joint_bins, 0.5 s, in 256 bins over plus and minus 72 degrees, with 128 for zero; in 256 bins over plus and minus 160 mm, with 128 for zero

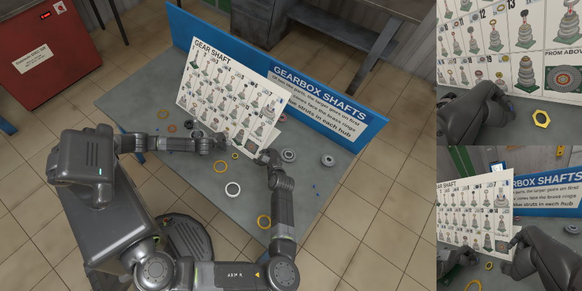R joints 73 37 -87 84 98 -27 34, 551 -22 954, -19 69 -69, 96 27 0, 18, tips 15 24 124, 15 70 125, 6 44 74, -10 40 66, -22 39 59. L joints 26 24 -45 97 -4 -83 99, 515 166 799, 26 -23 -94, -66 -75 0, 0, tips 15 -36 125, 16 -59 126, 6 -44 69, -10 -40 61, -21 -39 55. Torso joints 337. Base. Camera 124 -353 1924, 28 42 -86, 82 -57 -1

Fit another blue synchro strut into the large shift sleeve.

128 128 128 128 128 128 128 47 128 128 128 128 128 128 128 128 128 128 128 128 128 128 128 129 128 129 133 129 122 127 0 128 128 128 128 128 128 128 128 126 128 128 127 127 127 128 128 128 128 128
